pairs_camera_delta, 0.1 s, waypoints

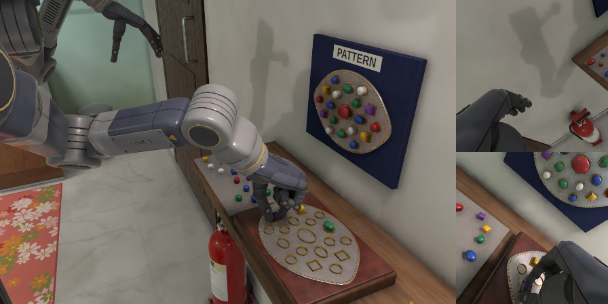R 85 106 604, 4 88 47, 93 -21 31, 4, tips 15 34 125, 16 60 126, 6 45 65, -10 41 58, -21 41 52. L -243 -257 911, 3 88 47, -93 20 -31, 96, tips 15 12 123, 21 -106 124, 4 -106 125, -13 -107 122, -28 -104 102. Base. Camera 424, -4 -88 -47

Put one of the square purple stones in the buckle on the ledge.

R: position x=+0 y=+1 z=+0 grip=+5 thumb thumb_x=+0 thumb_y=-4 thumb_z=+0 index index_x=-1 index_y=+5 index_z=+0 middle middle_x=+0 middle_y=+0 middle_z=+0 ring ring_x=+0 ring_y=+0 ring_z=+0 little little_x=+1 little_y=-1 little_z=+0 | L: position x=+0 y=+0 z=+0 rotation rx=-0.1 ry=+0.0 rz=-0.1 | base forward=+0 left=+0 turn_left=+0.0
